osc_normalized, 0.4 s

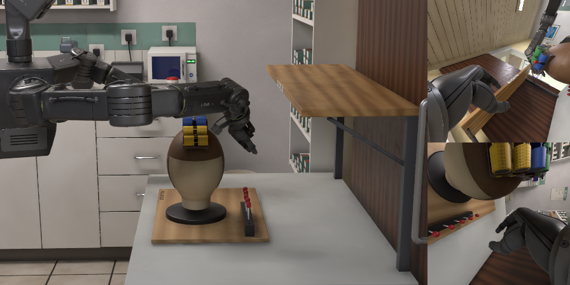R 616 -238 219, 57 -4 -82, -6 99 -10, 12, tips 13 22 105, 13 57 106, 6 36 62, -8 34 55, -17 33 50. L 576 187 266, 52 -78 -35, 11 47 -87, 21, tips 12 -16 105, 12 -62 105, 6 -37 62, -8 -34 56, -18 -33 50. Camera 17 -1945 661, 27 93 -23, 96 -28 0

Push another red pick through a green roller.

[-0.128, -0.183, -0.425, 0.083, 0.006, -0.046, 0.70, 0.000, 0.000, 0.000, 0.000, 0.000, 0.000, 0.000, 0.000, 0.000, 0.000, 0.000, 0.000, 0.000, 0.000, 0.000, 0.000, -0.002, 0.001, 0.000, 0.000, 0.000, 0.48, 0.000, 0.000, 0.000, 0.000, 0.000, 0.000, 0.000, 0.000, 0.000, 0.000, 0.000, 0.000, 0.000, 0.000, 0.000]
